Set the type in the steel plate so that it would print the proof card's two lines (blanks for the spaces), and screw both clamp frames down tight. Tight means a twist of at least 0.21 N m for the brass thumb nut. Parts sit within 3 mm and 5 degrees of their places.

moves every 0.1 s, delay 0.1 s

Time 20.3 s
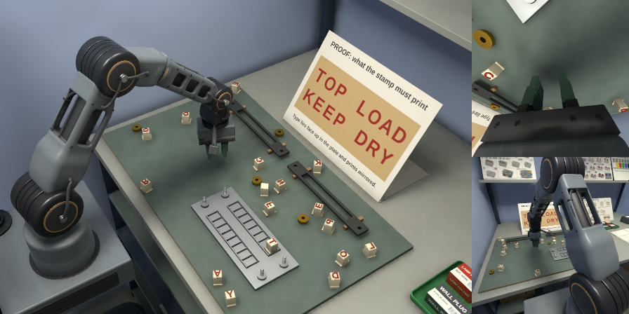C543 R487750526500600499401500486030e438649478

R473500559500509501500
R473500559501509500500
R473500558501509500500
R475500555501508500500
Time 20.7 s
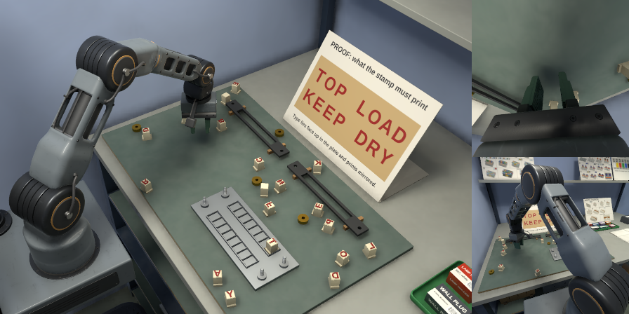C543 R475750552500600499400500501030e434658492

R479500548501507500500
R484500534501505500500
R491500519500503501500
R497500508
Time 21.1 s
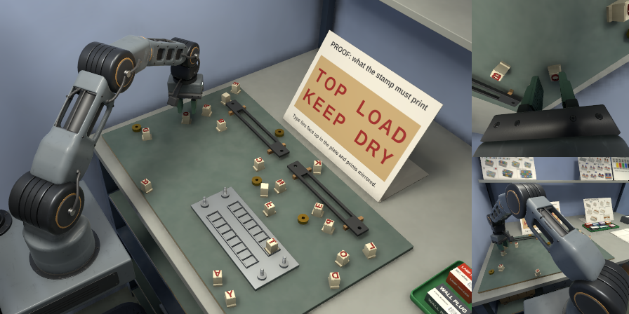C543 R466750570500600500401500510030e432666500

R500500503
hold
hold
R501501501
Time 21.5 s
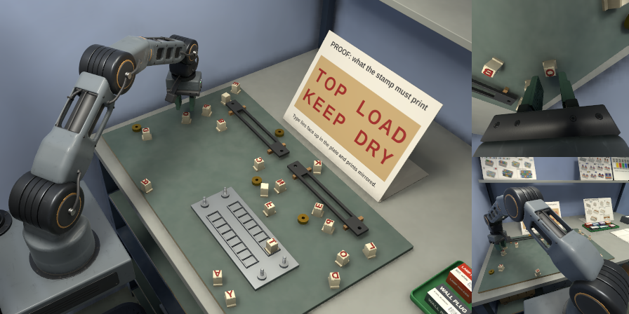C543 R466750572499600499401500511030e432667501

R501502502
R500505503
R500507503
R500511502
